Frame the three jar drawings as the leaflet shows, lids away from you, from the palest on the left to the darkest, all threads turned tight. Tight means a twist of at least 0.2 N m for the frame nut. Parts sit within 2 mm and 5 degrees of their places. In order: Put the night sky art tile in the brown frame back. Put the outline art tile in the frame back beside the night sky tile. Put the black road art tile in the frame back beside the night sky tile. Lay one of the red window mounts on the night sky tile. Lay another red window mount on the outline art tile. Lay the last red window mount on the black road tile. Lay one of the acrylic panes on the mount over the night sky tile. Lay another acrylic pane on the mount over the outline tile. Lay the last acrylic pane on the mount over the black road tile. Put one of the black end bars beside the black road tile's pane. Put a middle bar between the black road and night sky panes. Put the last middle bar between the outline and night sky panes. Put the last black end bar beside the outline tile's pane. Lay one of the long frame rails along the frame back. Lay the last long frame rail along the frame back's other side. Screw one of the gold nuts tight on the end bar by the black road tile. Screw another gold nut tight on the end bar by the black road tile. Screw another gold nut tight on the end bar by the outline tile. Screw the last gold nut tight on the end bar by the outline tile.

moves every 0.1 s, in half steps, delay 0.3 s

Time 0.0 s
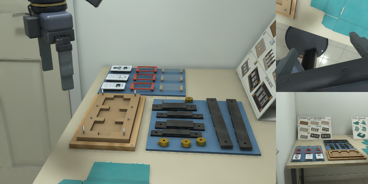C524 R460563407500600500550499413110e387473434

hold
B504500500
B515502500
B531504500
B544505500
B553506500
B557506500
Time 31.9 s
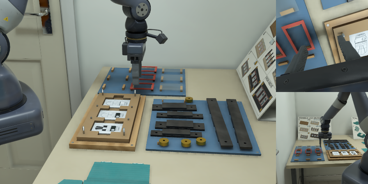C524 R500608522500600500489500401065e450489495

R504512507
hold
hold
hold
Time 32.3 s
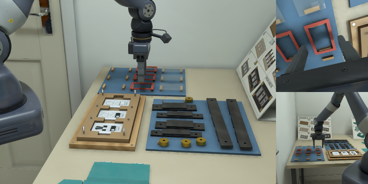C524 R503611531500600500489500401065e453493500

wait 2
R497498496
hold
R499498496
hold
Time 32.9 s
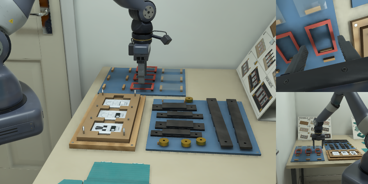C524 R503612531500600500489500401065e453493500

hold
R498508500
R498516500
R500524500
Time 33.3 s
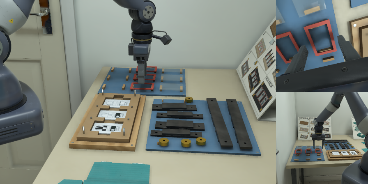C524 R503612530500600500489500401065e453493499

R500526498
R498522498
R498512498
hold
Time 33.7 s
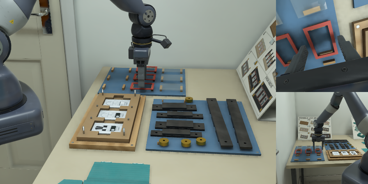C524 R503617531500600500489500401065e455495501

R500500498
hold
hold
R500498498500500500489
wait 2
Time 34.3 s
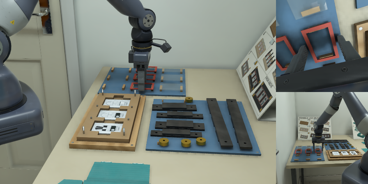C524 R503618531500600500489500401065e456496501

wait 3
R498496498
R498486498
R497474496
R493456485
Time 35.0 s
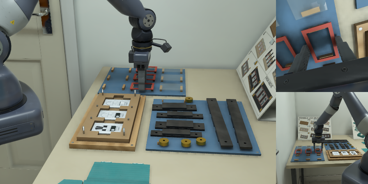C524 R503618530500600500489500401056e456496501

R487444466
R476456440
R465476415
R460490402
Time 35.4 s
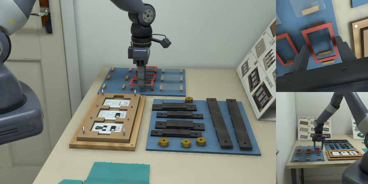C524 R502613529500600500489500401056e453493499

R457494396
R457498396
R457500396
R458500400
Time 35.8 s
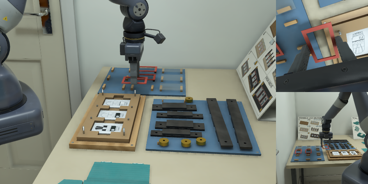C524 R496607513500600501489501401056e446485489

R459500404
R466504421
R475510438
R484512458
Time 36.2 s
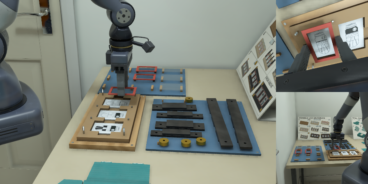C524 R487607491500600501489501401056e440479478

R491512477
R496508491
hold
hold
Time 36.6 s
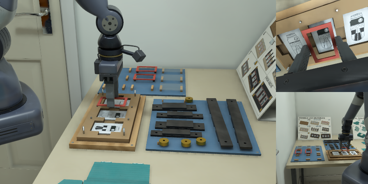C524 R481609477500600501489501401056e438478472

hold
hold
hold
R500500502
hold
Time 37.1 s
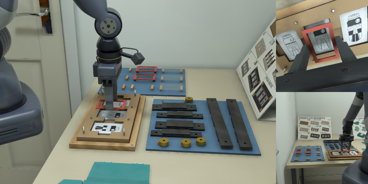C524 R481610476500600500489500401056e439478472

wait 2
R500512498
R500524498
R500530500
R500528500
